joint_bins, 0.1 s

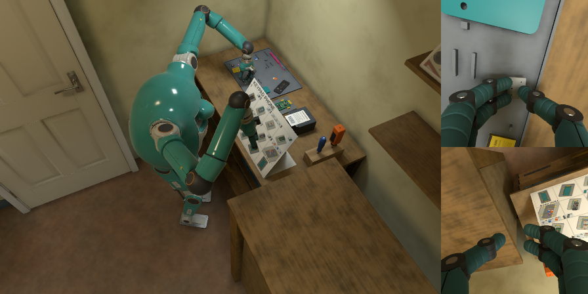R joints 102 79 -41 111 109 -113 -42, 391 -256 1236, 26 2 -97, -23 97 -4, 22, tips 0 -20 145, 12 19 146, -12 19 147. L joints 30 106 -46 114 -86 60 -119, 319 482 864, 0 0 -100, -79 -62 0, 6, tips 0 13 146, 12 -11 147, -12 -11 147. Torso joints 475. Base. Camera 379 -1019 2275, -9 57 -82, 99 11 -3

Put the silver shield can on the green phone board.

128 128 128 128 128 128 128 45 128 128 128 128 128 128 128 128 128 135 123 132 127 127 139 132 0 128 128 128 128 128 128 128 128 128 128 128 128 128
